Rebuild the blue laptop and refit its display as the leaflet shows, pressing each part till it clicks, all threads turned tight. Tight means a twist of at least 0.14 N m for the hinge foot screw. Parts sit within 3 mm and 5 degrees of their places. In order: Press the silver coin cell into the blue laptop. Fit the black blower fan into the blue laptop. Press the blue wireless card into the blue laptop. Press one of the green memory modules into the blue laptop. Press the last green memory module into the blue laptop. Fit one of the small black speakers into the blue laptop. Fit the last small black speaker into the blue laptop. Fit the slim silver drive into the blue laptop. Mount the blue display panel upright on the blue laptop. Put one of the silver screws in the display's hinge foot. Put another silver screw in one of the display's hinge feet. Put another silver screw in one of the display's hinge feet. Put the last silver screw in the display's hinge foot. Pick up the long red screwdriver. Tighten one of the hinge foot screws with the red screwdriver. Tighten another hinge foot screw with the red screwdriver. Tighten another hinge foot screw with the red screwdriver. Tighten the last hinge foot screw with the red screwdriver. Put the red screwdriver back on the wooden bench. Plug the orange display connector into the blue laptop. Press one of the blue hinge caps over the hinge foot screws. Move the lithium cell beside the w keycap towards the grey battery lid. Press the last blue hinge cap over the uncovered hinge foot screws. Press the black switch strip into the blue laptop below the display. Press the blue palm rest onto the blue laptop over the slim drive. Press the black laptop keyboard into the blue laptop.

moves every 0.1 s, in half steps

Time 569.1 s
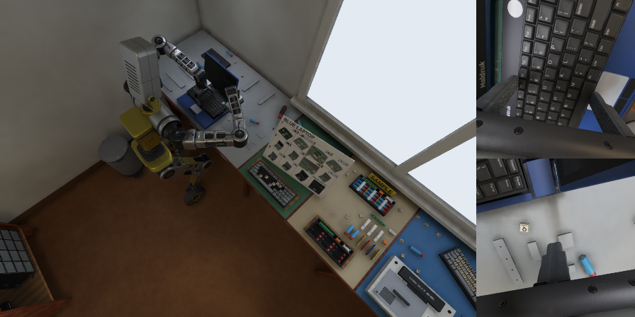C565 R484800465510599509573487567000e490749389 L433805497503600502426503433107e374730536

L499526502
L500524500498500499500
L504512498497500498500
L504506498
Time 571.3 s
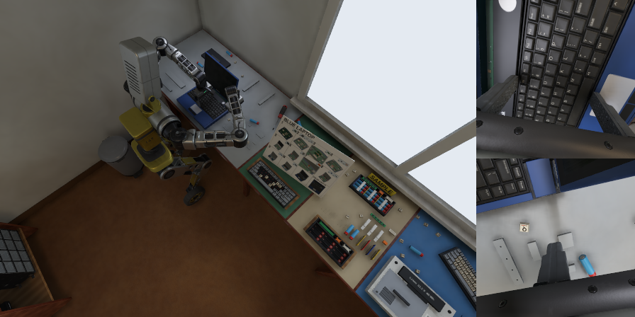C565 R484800465510599509573487567000e490749389 L432809497502600503426503433095e375732536

L503500500496500505465
hold
L500500500499500502500
hold
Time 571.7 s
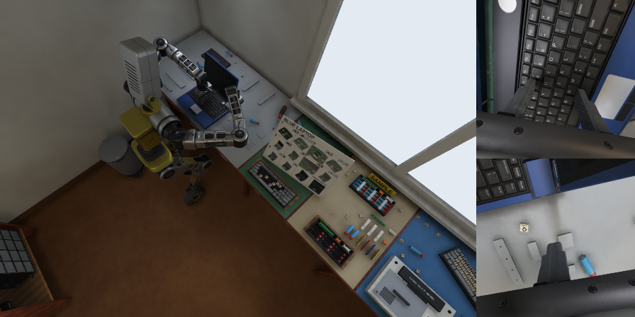C565 R484800465510599509573487567000e490749389 L432809497500600501426500433060e376733536

L500502500
L500506500
L500510500
L500508500
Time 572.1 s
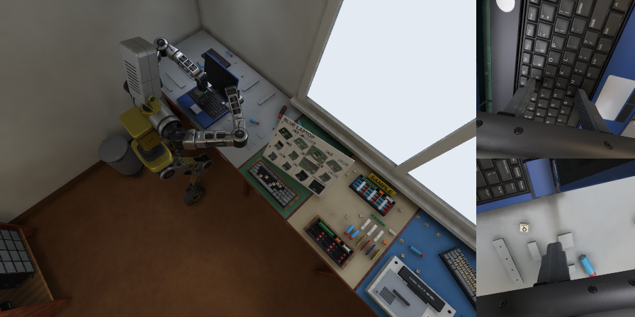C565 R485800465510599509573487567000e490749389 L432810497500600501426500433060e376734536

hold
hold
L500508500
L500514500
L500520500
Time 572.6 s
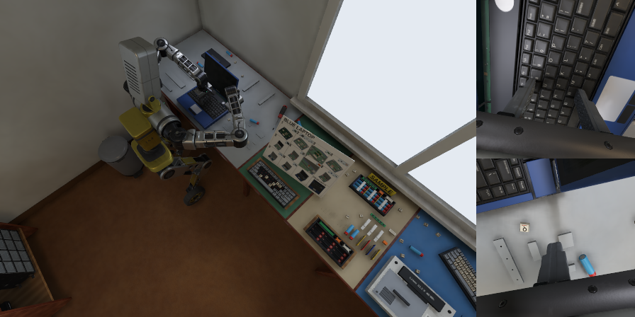C565 R484800465510599509573486567000e490749389 L432811497500600500426500433060e376734536

L500526500
L500532500
L500536500
hold
hold
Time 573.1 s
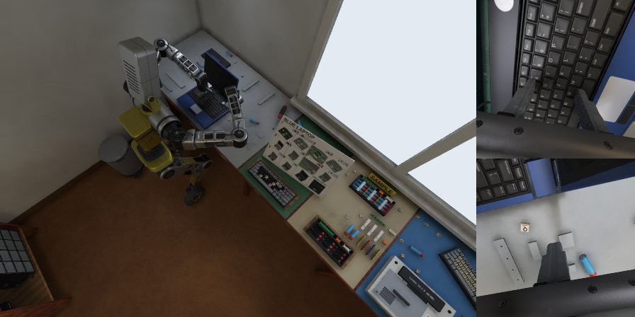C565 R484800465510599509573486567000e490749389 L432811497500600500426500433060e376734536

L500528500e504502498
L500520500e505498497
L500510500e504504498
L500504500e499502502
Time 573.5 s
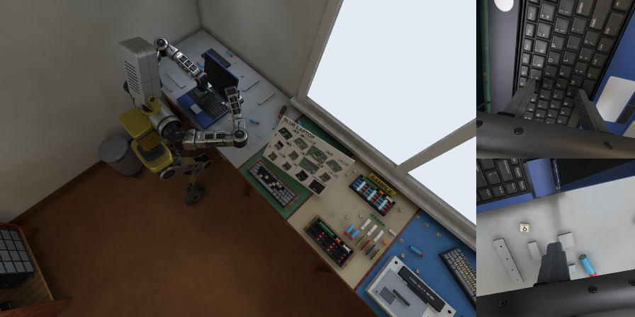C565 R484800465510599509573486566000e490749389 L432811497500600500426500433060e376733535

L500502500
hold
hold
R494478475500500500540 L500488500
R487454449500500500540 L500470500
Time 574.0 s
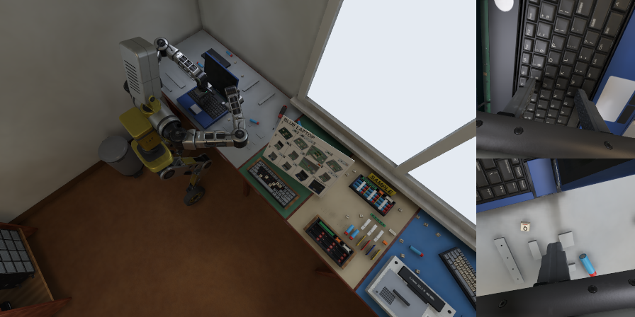C565 R484799464510599509573487567000e490748388 L432810497500600500426500433060e376733536

R485436426500500500540 L493444502
R482428417500500500532 L484428508
R479426414 L466414514e451456510
R479428417 L450410521e433454513
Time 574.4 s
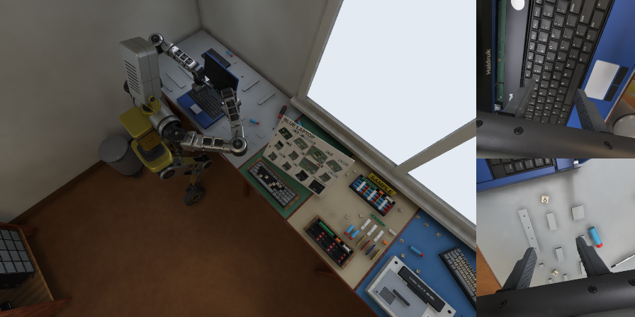C565 R480784447511599510573486566060e488743372 L428796498500600501426500433060e369726537

R482442432 L442410525e427460511
R489458450 L443416523e426468510
R494478475 L454432519
R499492492 L466450514
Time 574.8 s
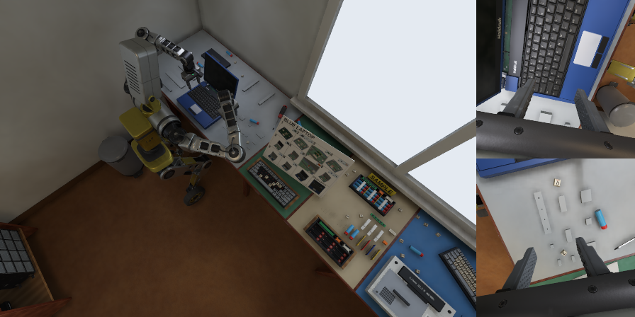C565 R478774436511599510573486566060e486740363 L417778503501600501426501433060e354719539

L483474509
L495490503
hold
hold
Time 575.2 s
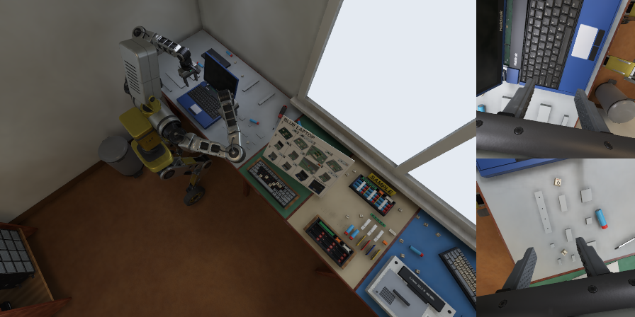C565 R478774436510599509573486566060e486740363 L415774504500600501426500433060e351718539

hold
hold
hold
hold
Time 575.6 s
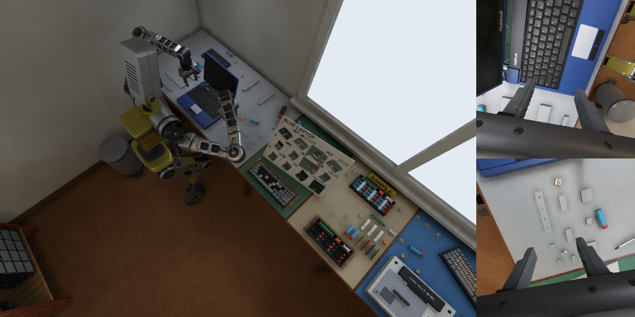C565 R478774436510599509573486566060e486740363 L415774504500600501426500433060e352718539

hold
hold
hold
hold
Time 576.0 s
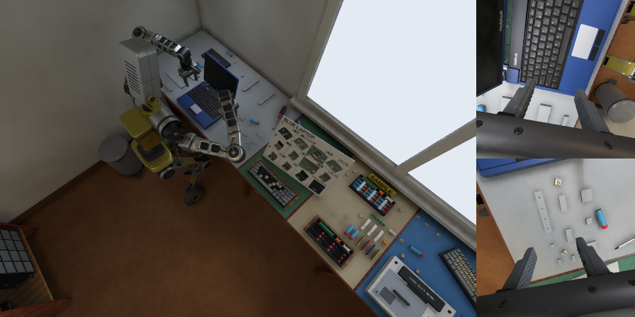C565 R478774436510599509573486566060e486740363 L415774504500600501426500433060e352718539

done
